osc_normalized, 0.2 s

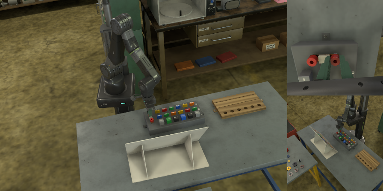R 401 251 83, 0 0 -100, -96 -29 0, 20. Base. Camera 1804 365 1406, -76 -7 -64, -2 100 -9

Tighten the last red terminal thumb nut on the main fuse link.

[0.002, 0.004, 0.000, 0.000, 0.000, -0.008, 0.35, 0.000, 0.000, 0.000]
